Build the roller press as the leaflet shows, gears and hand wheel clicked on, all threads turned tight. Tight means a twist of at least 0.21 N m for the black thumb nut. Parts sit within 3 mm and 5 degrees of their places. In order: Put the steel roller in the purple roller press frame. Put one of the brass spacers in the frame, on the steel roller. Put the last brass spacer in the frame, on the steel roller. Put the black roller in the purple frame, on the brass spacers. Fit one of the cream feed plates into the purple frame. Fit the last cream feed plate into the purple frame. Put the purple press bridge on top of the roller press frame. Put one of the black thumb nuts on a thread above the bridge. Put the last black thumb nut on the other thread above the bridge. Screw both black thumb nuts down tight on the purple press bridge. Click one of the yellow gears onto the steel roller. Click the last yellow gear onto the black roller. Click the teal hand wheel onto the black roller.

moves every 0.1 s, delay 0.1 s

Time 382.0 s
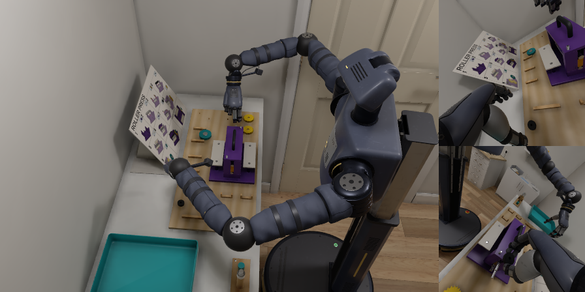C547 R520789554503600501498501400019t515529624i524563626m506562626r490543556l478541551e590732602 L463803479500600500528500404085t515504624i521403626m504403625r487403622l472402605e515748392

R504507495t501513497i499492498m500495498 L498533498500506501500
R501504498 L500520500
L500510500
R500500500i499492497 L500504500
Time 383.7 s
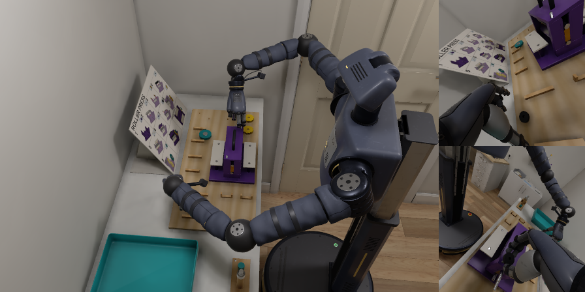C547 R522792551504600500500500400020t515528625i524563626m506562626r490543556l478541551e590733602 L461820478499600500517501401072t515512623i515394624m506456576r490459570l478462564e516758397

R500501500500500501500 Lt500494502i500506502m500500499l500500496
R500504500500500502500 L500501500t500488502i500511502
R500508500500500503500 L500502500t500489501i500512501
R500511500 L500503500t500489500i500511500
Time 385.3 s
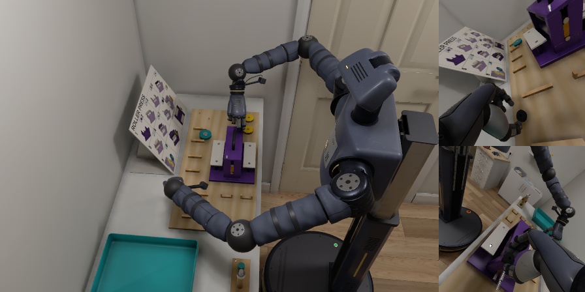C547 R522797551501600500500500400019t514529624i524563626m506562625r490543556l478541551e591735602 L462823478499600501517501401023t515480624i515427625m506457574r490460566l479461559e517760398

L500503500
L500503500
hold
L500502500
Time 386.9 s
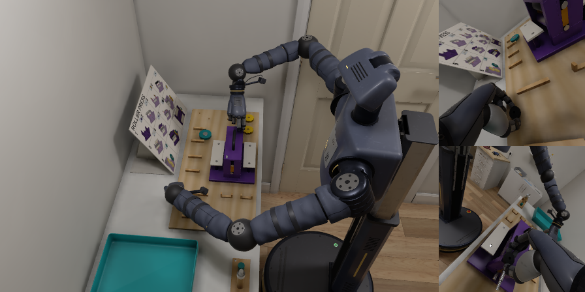C547 R522797551501600500500500400019t514529624i524563626m506562625r490543556l478541551e591735602 L462831478499600501517501401012t515472625i515433626m506457574r490460566l479461560e518763400

Lt502486496i502513496m500500497r500500497
Lt502484495i502516495l501500497
Lt501484495i502516495m500500497r500500497
L500496500m500500497r500500497l501499497
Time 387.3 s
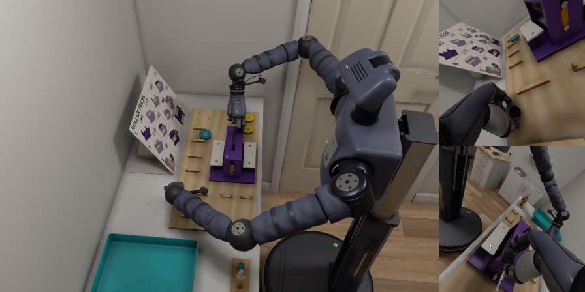C547 R522797551501600500500500400019t514529624i524563626m506562625r490543556l478541551e591735602 L462831478499600500517501401010t515470624i516434625m506456571r490460564l479461557e518763400

L501486500m500500497r500500497
L505475504m500500497r500500497l500500498
L516466512500502499500t502485496m500500497r500500497l500500498
L527461519499504499500
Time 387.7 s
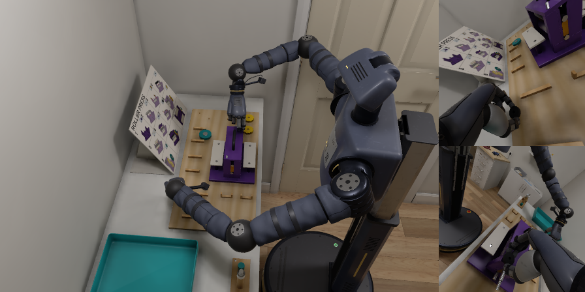C547 R522797551501600500500500400019t514529624i524563626m506562625r490543556l478541551e591735602 L463823479500600501517501401010t514470624i515434625m506456567r491460560l479460554e517760398

L535460525500505500500m500500497r499499498l500499498e494478493
Rt503518495i498488496m500494498 L540462528500505500500
L542464529500505500500
L542465530500505499500m500499498r500499498l500499499
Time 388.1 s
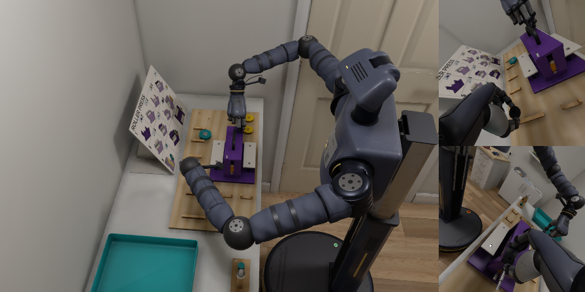C547 R522797551501600500500500400019t514529624i524563626m506562625r490543556l478541551e591735602 L479806490499600500510500400010t514470624i515435625m506456564r490459558l479459552e515751395

L542467531500506499500
L542469531500505500500
L542474529500504500500t503484495r500498499
L536482525e496489518
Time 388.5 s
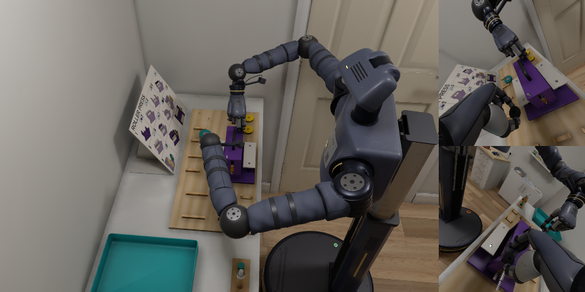C547 R522797551501600500500500400019t514529624i524563626m506562625r490543556l478541551e590735602 L498792504499600500502500400010t514470624i515435625m506455563r490458556l478459551e512745401

L523496517500501499500e498495513
L511506509e500503506
L504507503e500503503
L501505501
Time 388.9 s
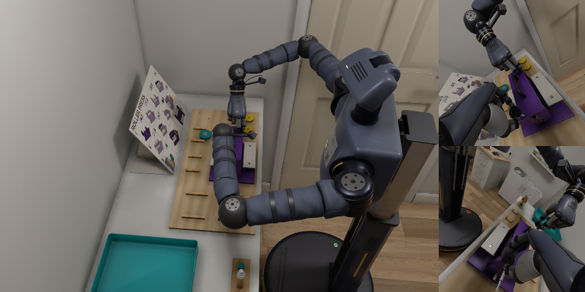C547 R522797551501600500500500400019t514529624i524563626m506562625r490543556l478541551e590735602 L507790510500600500500500400010t515470624i515435625m506455563r490457556l478459551e511743406

hold
hold
hold
L499504499501500500500
L499509498
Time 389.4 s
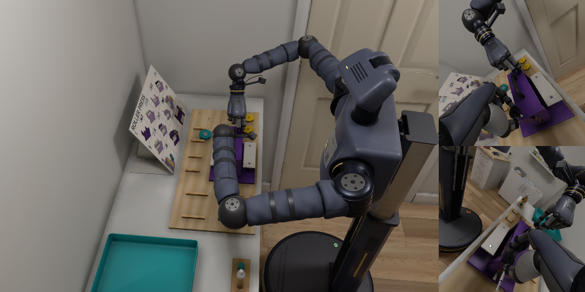C547 R522797551501600500500500400019t514529624i524563626m506562625r490543556l478541551e591735602 L507791510500600500500500400010t515470624i515435625m506455563r490457556l478459551e511743407

L499512498
L500512500
L500509501
L500506500
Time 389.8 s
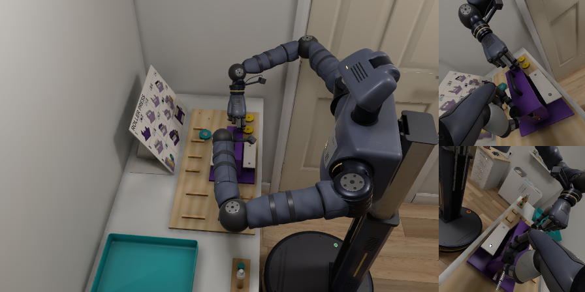C547 R522797551501600500500500400019t514529624i524563626m506562625r490543556l478541551e591735602 L507796510500600501501501400010t515470624i515435625m506455563r490457556l478459551e512746406

hold
hold
R501501501500508500500e509496503 L500501501500508500500
R502500501500517501500 L501500502499517500500
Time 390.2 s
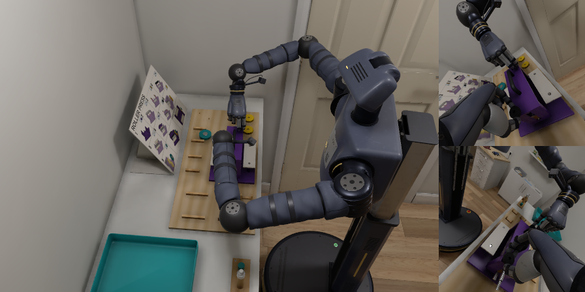C547 R522797551500600500500500400019t514529624i524563626m506562625r490543556l478541551e591735602 L507797510500600501500501400010t515470624i515435625m506455563r490457556l478459551e512747406

R502500501500530500500 L501500502499528501500
R501501501500541500500t505519495 L501500502499536501500
R501500501500543500500 L501500501500537500500t500484495
R502500501500540500500 L501500501500535499500
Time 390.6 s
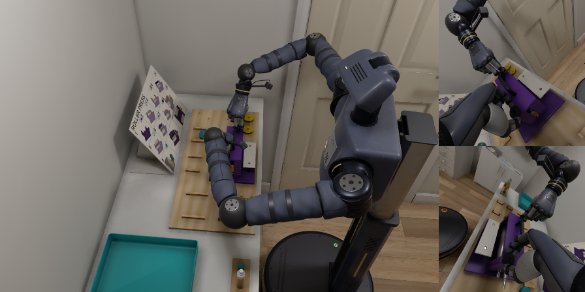C547 R522797551500600500458500409019t514529624i524563626m506562625r490543556l478541551e601733605 L507797510499600500462500407010t516471624i515435625m506455563r490457556l478459551e512748412

R501501500500538500500 L501500501500533500500
R502501500500536500500e512495501 L501500501500531500500e503496530
R502500500500535500500 L500500500500530500500
R501501500500535500500 L500500500500528500500t500490498i501509498
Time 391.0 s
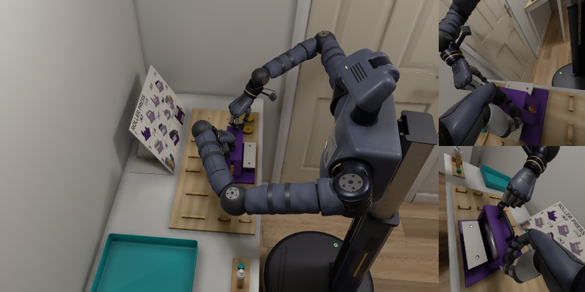C547 R522797551500600500416501446019t515529625i524564626m506563625r490543556l478541551e608732606 L507797510500600501422501437010t515471624i515435625m506455563r490457556l478459551e513749424

R501501499500538500500 L500500500499522501500t500498500i500502500
R501500499500540500500t503514496i498490497m500495498e488519497 L500500500499515501500t500501500i500499500
R500500499500534501500t501505499i499496499m500498499 L500498500500502500500t500502500i500498500
R500500500500523501500t500499500i500501500m500501500 L500497500500488500500t499503500i500498500
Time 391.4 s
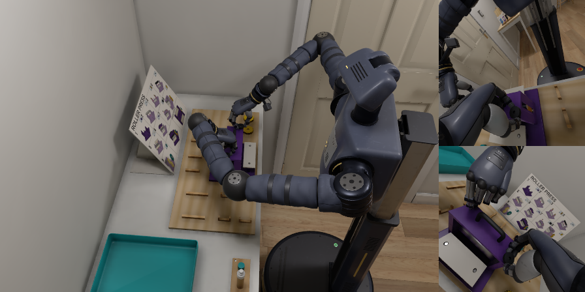C547 R523797551501600500400501499019t515529625i524564626m506563625r490543556l478541551e606735605 L507797510500600500406500466012t516472624i515434625m506455563r490457556l478459551e515747435

R500499499500506500500t500498500i500502500m500502500 L500498499500470500500i500498500e493501467
R500498499501490500500t500498500i500503500m500503500 L500499499500455500500t500501500i501500500
R500498500501475500500t500497500i500504500m500504500 L500499499500453500500t500502500i500499500m500501505r500501502l500501503
R501499500500465499500t500496500i500505500m500506500r500499502l501498502 L501499499501456500500m500501506r500502506
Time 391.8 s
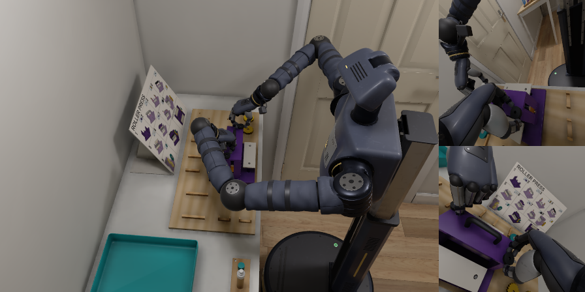C547 R523797551500600500401500511024t515526625i523566626m506565625r490543556l478541551e605737605 L507796510500600500427500432016t515475624i515432625m506455563r490457556l478459551e512748422

R501500501499461500500r500498506l500498505 L500500500501459500500m500500506e498493468
R500500501499462500500t501499500r500498504l500499504 L500500500501462500500i500499500m500500505l500500502
R499500501500464500500r500497504l500499503 L500500500500463499500m500500505r500500503e499493485
R499500500500464501500r500498504l500500502 L501500500500463499500m500501503l500500502e503512491
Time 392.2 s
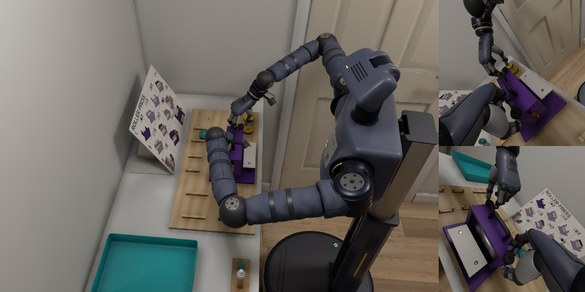C547 R523797551501600500410501457033t515523625i523571626m506570625r490541560l478539555e610735606 L507796510499600500481500402018t515476624i515430625m506456570r490459561l478460555e512746408

R500499499500462501500i500499500 L501500500501462500500m500500502r500500502e508531498
R500499499500461500500l501500502 L500500500500460500500t500498500m500500502r500501503l501501504e512541506
R500500499500457500500r500501502 L499500500500456500500t500495500i500504500e511535516
R500500500499452500500t500503500i500497500m500498500l500500503 L498501500500451500500t500495500
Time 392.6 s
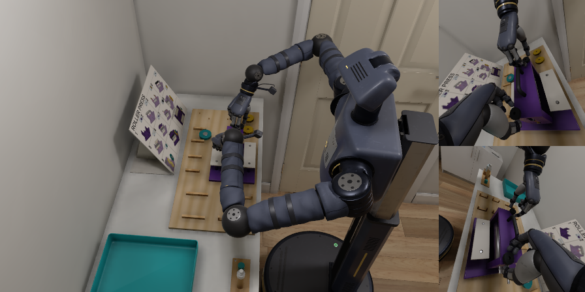C547 R523796551500600501447501415032t515523625i523570626m506571625r490539564l478539557e604736605 L507796510500600500537500407017t515476624i515430625m506457573r490459564l478460557e515756407

R500500500499448500500t500506500i500494500m500495500l500500502 L499500501500458500500t500495500i500504500
R500500499500448500500t500506500i500493500 L500499501500471500500t500501500i500504500
R501501499500458500500t500506500i500496500m500495500 L500500500499490500500i500504500
R500500500501472500500t500502499i500497499m500499500 L500501500499508500500i500502500
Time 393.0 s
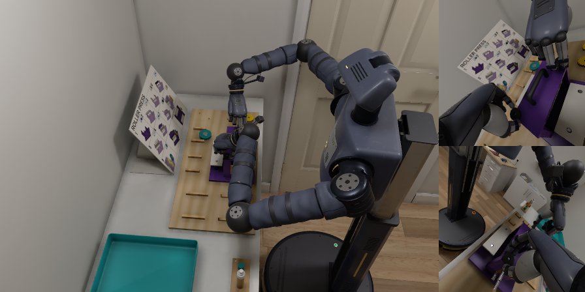C547 R523796551500600499519500402023t515528625i524566626m506566625r490540566l479539560e587740601 L507796510500600502583501444013t513474625i515434625m506457574r490460566l479461560e517763416

R500500500501491500500t499508497i500495498m500497498r500500499l500500499 L500501500499527500500t502491498i501504499m500500499
R500500500501508499500t499514495i499492497m500494497r500500497l501500497 L501501500499543500500t502483496i502510497m500500497r500500497l500500498
R501500500500524500500i499493498 L500500499500548500500t501479494i502515495e494483477
R500500500500536500500t500511497m500495498r500500497l501501497 L499499499500546500500t500481495i502515495m500500497r500500497l501500497e493479485
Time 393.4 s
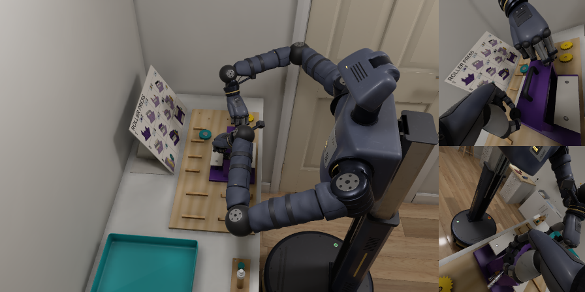C547 R523796551500600500536500407020t516529624i524563625m506565625r490540565l479539558e583741599 L507796510500600500558500418011t516473624i516436625m507457573r490460565l479461559e516761411

R500500500500542500500i499495499r500500497l500500497 L499499500500545500500m500500497r500500497
R500500500500543500500l500500498 L499499500501545500500t499483495i502516495m500500497r500500497l501499498
R499500500500542500500t502512497m499494498r500500497l500500498 L498499500501544500500m500500497r500500497l500500498
R499500500500541500500t502513497i499494498l500501498 L498499501500542500500
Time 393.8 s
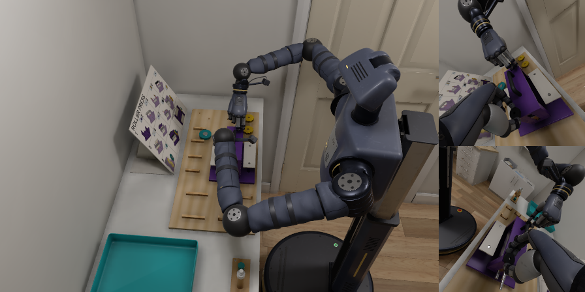C547 R523797551500600500477500403020t515530624i524563625m507566625r491540561l479539555e597739604 L507796510499600500493500400010t516471624i515436625m507457569r490460561l479460556e514755408

R500500501500540501500r500501497l500501498 L498500501500541499500t498483495m500500497r500499497l500500498e498493528
R500500501500539500500l500501498 L498499501500540499500
R499500501500537500500e513492502 L498499501500539500500m500500497r500499498l500499498
R499500501500536500500t501513496i498493498m500493497r499501499l500501499 L499499501500538500500
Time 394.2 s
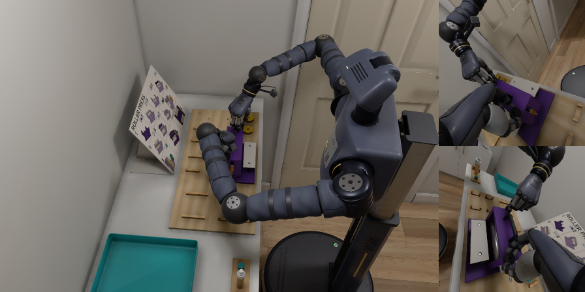C547 R523796551500600500426500433020t515530624i524564625m506566625r491541558l479540552e608736606 L507796510500600500436500423009t516471624i515436625m507457566r490459558l479460553e513753419

R500500501500537500500 L499499501500534500500t498490497i502510497
R499500501500540500500r499501499l500501499e496511499 L499499501500525500500t500498500i501502500m500500501l500501501
R499500501500541500500t501512497i499493498m500493498e489522497 L499499501500517500500t500502500i500499500r500500501
R499500502500534501500t500505499i500497499m500497499 L500499501500504500500t500503500i500498500
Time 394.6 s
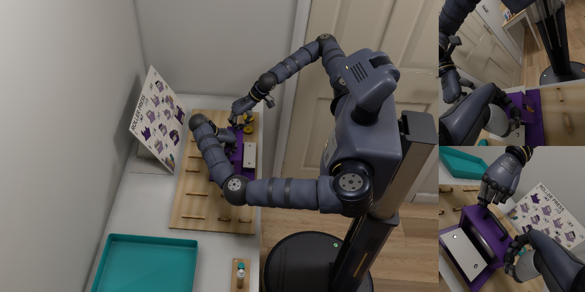C547 R523796551500600500403500475019t516531624i524564625m506566625r490541557l478541551e609737606 L507796510500600500409500458010t516471624i515435625m507457564r490459557l478459552e515750433

R499499502500524501500t500499500i500501500m500501500r500500501l500499501 L500500501500490500500t500504500i500498500m500500501
R499499501500508500500t500499500i500502500m500502500 L499501500500472500500t500504500i500497500e495506470
R499500501500491499500t499498500i499503500m500504500 L500500500500456500500
R500501500501476499500t499497500i500504500m500505500 L501500499500453499500m500500503r500500502l501500502
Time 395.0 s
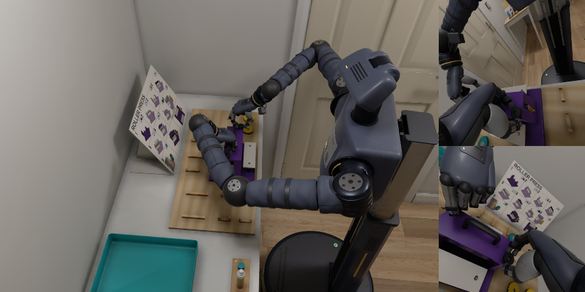C547 R523796551499600500402500518023t516528625i524565625m506566625r490542557l478541552e605742604 L507796510499600500415499448016t516475624i515431626m507457566r491459558l478460553e514751429

R501501499500465500500m500502500 L501499499501456499500t499501500m500500504r500500503l500500503e497501461
R501500500499461500500i500502500 L501500500501459500500m500500506r500500504l500500503
R499499501499461500500t500498500i500502500r500500502l501500502 L501500500500461500500t499500500m500500505r499500503l500500503
R499499500500462501500i500501500r500500504l500500503 L501500500500462499500m500500502r499500503e503508483
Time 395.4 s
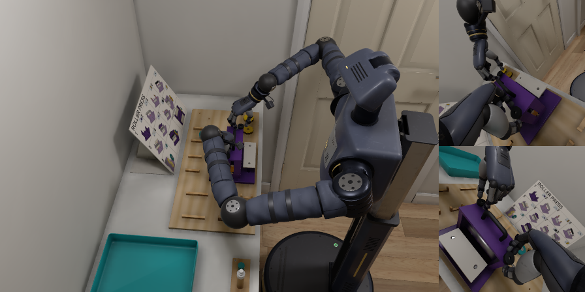C547 R523797551501600500402501479030t515525625i524569625m506570625r490542557l478541552e610739605 L507796510499600500459500409018t516477624i515430626m507457569r491459561l478460556e513752411

R499500499500462501500r500499503l500499503 L500500500501461499500m499500502l500500502e509526492
R499500499500461500500r500497504l501497504 L500500500500460500500r500500502e513535500
R500500500499460500500m500501501r500498504l501498503 L499500500500459500500t500497500i500504500m500499502r500501502
R501500500499456500500l501499503 L500500501500455500500t500495500i500506500l501500501
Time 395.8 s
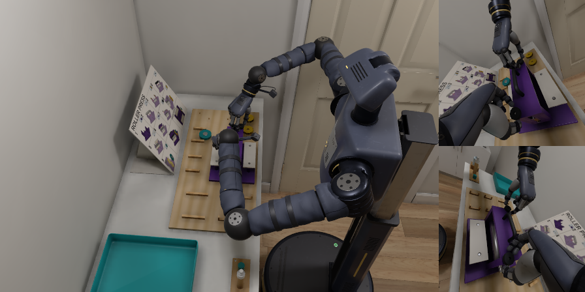C547 R522797551500600501435501424031t515524625i524570625m506570625r490540561l478539556e607739605 L507796510500600500524500403018t515477624i515430626m506457573r490459564l478460559e516761407

R501500500500451500500t500503500i500497500m500498500r500501503l500501503e465508493 L500501501499451500500t500495500i500506500
R500500499500448500500t500506500i500495500m500495500 L500500500500459500500t500498500i500506500
R499499500500448500500i500495500 L500500500500473500500t501497499i500504499
R500500499500459500500t499505500i500494500m500495500 L499500500499492500500t502490498i501510497m500500498r500500498l500500498
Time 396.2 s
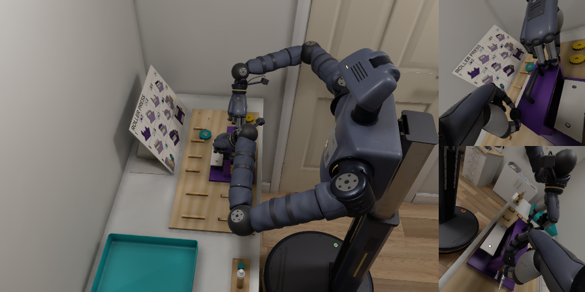C547 R523797551500600500501500400026t516526625i524567626m506568625r490540566l478539560e592743602 L507796510500600501578501438014t514475625i515435626m507456574r490460566l479461560e518766415

R500500499501474500500t499501500i500499500m500499500 L500501500499510500500t503485497i502513496m500500497r500500497
R501499500501493500500t500506498i499497499m500498499r500500499l501500499 L500500499499528500500t502490498i501507498m500500497l501500497
R501500500501510500500t501513496i499494498m500496498r500500497l501500497 L501500499500544500500t501489498i501507498m500500497r500500497
R500500500500526500500t502519494i499491497m500493497e521494509 L501500500500549500500t499490497i501509497m500500497r500500497l501499498
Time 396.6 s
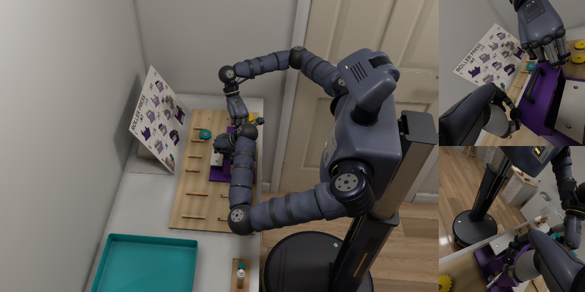C547 R523796551500600500541500409022t515528625i524565626m506565625r490540566l478539560e582745598 L507796510500600500571500429012t516474625i515437626m507456572r490460563l479460557e518766414

R500500500500538500500r500500497l501500497 L500500500500548500500t499488497i502511497m500500497l500500498e493482486
R501499500500543500500m500493498r500500497l501500497 L500500500501547500500t499487496i502513496m500500497r500500497l500500498e490475495
R501499500500544500500i498491498 L500500500501545500500t499485496i502514496m500500497l500500498e490473503
R500500500500543500500r500500497l500500498 L499500500500544500500t499484495i502516495m500500497r500499497l500499498
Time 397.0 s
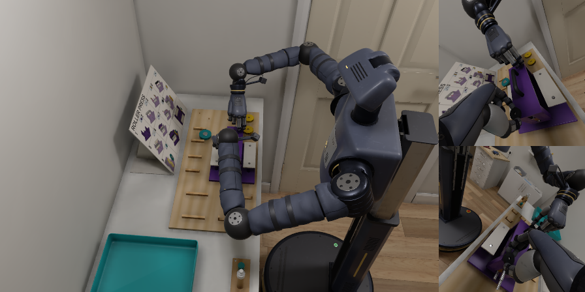C547 R523797551500600500491500400020t514530624i524564625m506564625r490540562l479539556e595742602 L507796510499600500506500400012t516473624i515436625m507456568r490460560l479460555e515758408

R500500500500542500500t504517495l500500498 L499500500500543499500t499483495i503517494m500500497l500499498
R500500500500541501500m500493497r500501497l500500498 L499500500500542499500m500500497r500499498l500499498
R500500500500539501500 L499500500500540500500t498484495m500499498r500499499
R500500500500538500500i498491497r500501498l500501498 L499499500500539500500
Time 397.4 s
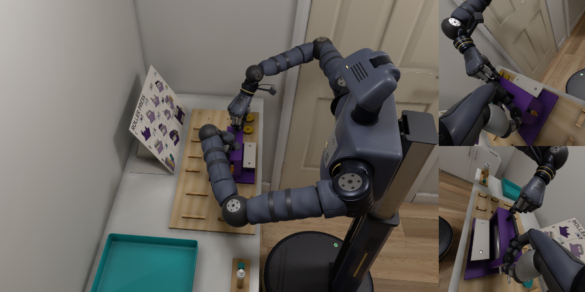C547 R523797551500600500433500426020t515530624i524564626m506564625r490540559l479539553e607738605 L507796510500600500445500417011t517472624i515436625m507456564r490459557l478459552e514754417

R500500500500538499500 L499499500500538500500t498486496i503516495r500499499
R500500500500538499500 L499499500500532500500t499494498i501507498
R500500500500540500500r499501499l500501499e493515498 L499499500499522500500t500501500i499500500m500501500r500501500e503488524
R500499500500539501500t502511497i499494498m500495498r500501500l500501500e488524495 L500499500499515500500t500502500i499499500
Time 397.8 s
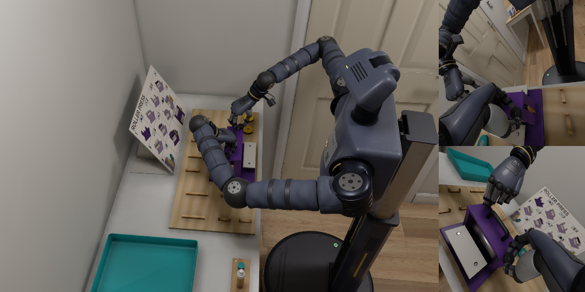C547 R523797551501600500404501474020t515530624i524565625m506564625r490541557l478540551e610738605 L507796510500600501410500457011t517472624i516435626m507455563r490458556l478459551e515751431

R499499501500531501500t500503500i500498500m500499500r500500501l500500501 Lt500504501i500498500
R499499501500521500500t500499500i500501500m500501500r500499501l500499500 L500500499500502500500t500504500i501497499
Rt500498500i500502500m500503500 L500500499
R500500499500503500500t500497500i500504500m500504500 Lt500501500i500499500
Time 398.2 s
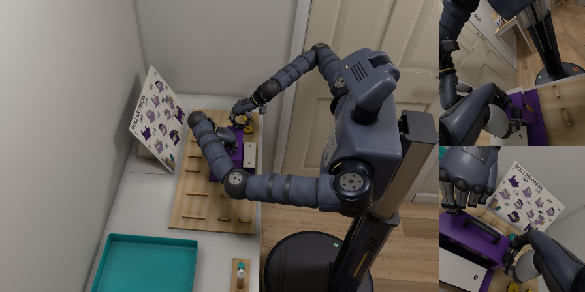C547 R523797551499600500401500517021t515528625i524565626m506564625r490541557l478541552e605746604 L507796510500600501405500469015t517474624i515433626m507456563r490459557l478459551e515749436

R500500500t500496499i500505500m500505500l501500501 Lt499500500i500499500m500501505r500500502l500501504
Rr500500502 Lt499500500m500501507r500500505l500501503
Rt500498500r500501505l501499505 Li500499500m499501507l501502504
R500500499501497500500r500500505l500499504 L500500500500497500500t499501500m499500506l501501504
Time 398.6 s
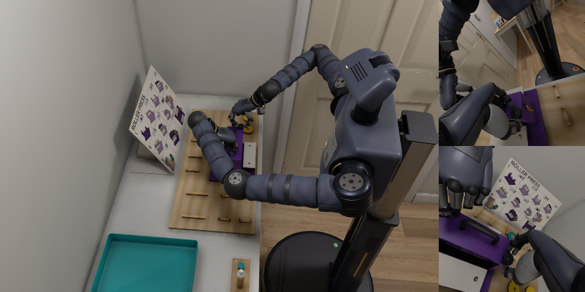C547 R523796552499600499403500522030t515525624i524570626m506569625r490540557l478540552e605746604 L507796510500600501405500470017t517476624i515431625m507457566r490460558l478460553e515749436

R500500499501489500500r500500503 L500500500500490500500r500500502l501501504
R500500500500480499500i500499500r500500502l500500502 L500501499500480500500r500500502l500500503
R500500500500469499500r500500502 L500500499500469500500m500499501r500500502
R501500499500461500500r500500502l501500502 L500500499500460500500r500500502l500500501
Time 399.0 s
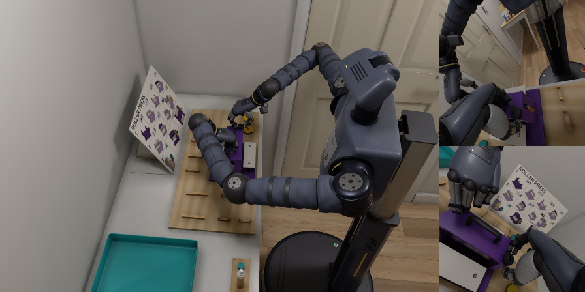C547 R523797551500600500400500506033t515523624i524571626m506570625r490541563l478539556e607744604 L507796510500600500411500455018t516477624i515430625m506457573r490460563l479461558e514751431

R501500500499460500500r500500502 L500500499500458500500r500500502
R500499500499461500500l500500502e501493501 L500500500501459500500m500500501r500500502e498502464
R499499501499461501500 L500500500501460500500
R500500500500460501500l500500501 L500499500501460499500
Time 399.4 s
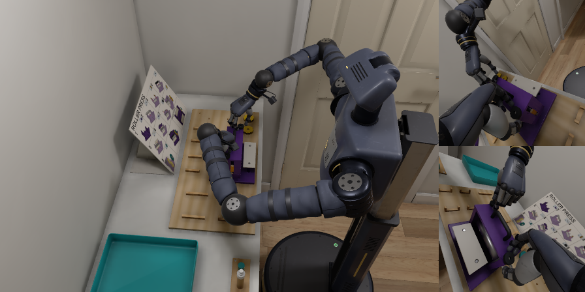C547 R523797551501600500410501456032t515523625i524570626m506570625r490541565l479539558e611740605 L507796510499600500446499416019t516477624i515430625m506456574r490460565l479461559e513754415

R500501499500460500500 L501500500500459499500e505513484
R500500499500457500500 L501500500500456499500e512534495
R500500500500454500500t500502500i500498500m500499500 L500500500500452500500t500499500e513535504
R500500500500452500500t500506500i500494500m500496500 L499500500500449500500t500496500i500504500
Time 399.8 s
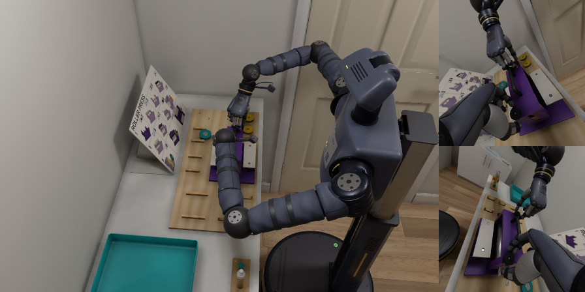C547 R523797551500600500459500409032t515523625i524570626m506570625r490541565l479539559e603744604 L507796510500600500514500401019t516477624i515430625m506457574r490460566l479461559e516760407

R500500499500450500500 L499500501500448500500
R500500499500459500500t500505500i500494500m500496500e464506487 L500500501500458500500t499496500i499504500
R500500500500473500500t500502500i500500499m500495500 L500500500500472500500t500501500i500504500
R501500500501491500500t500500499 L500500500499490500500i500504500
